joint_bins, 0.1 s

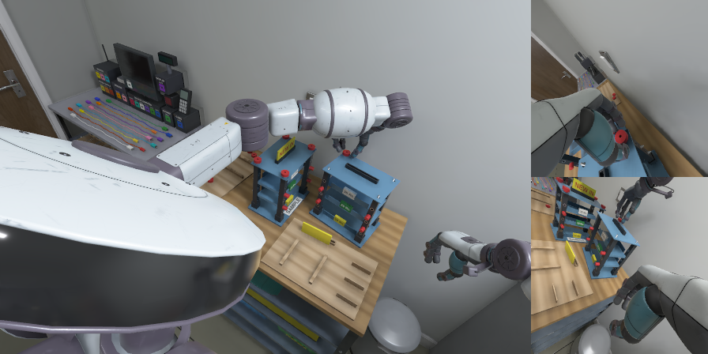R joints 119 59 -111 101 99 -40 -9, 732 -244 197, 1 0 -100, 67 74 1, 31, tips 22 32 153, 33 84 154, 9 83 154. L joints 108 17 -87 55 57 -115 121, 902 193 272, 0 1 -100, 2 -100 -1, 34, tips 21 -31 153, 34 -85 155, 9 -86 155. Torso joints 513. Base. Camera 68 -180 890, 54 51 -67, 72 -69 5

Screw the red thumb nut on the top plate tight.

127 128 128 128 128 128 128 66 128 128 128 128 128 128 128 128 128 129 128 122 128 133 131 130 66 128 126 128 128 131 128 128 130 128 129 128 128 128
